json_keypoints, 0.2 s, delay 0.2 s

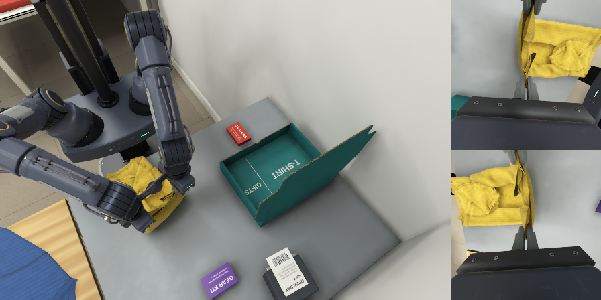R 537 -73 145, -10 8 -99, 97 24 -8, 5. L 504 53 146, -5 -12 -99, -97 -24 7, 4. Base. Camera 887 -8 985, -43 27 -86, 53 85 0
{"right": {"points": [549.5, -82.8, 263.7, 525.2, -76.3, 145.7, 549.0, -70.3, 143.7]}, "left": {"points": [509.8, 67.7, 264.5, 492.7, 50.4, 146.4, 515.7, 56.1, 144.6]}, "base": [0.0, 0.0, 0.000]}

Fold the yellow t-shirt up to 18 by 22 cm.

{"right": {"points": [505.7, -94.1, 276.1, 487.7, -85.9, 157.1, 511.1, -79.9, 156.4]}, "left": {"points": [466.4, 56.9, 275.9, 455.4, 41.2, 156.8, 478.5, 46.9, 156.3]}}
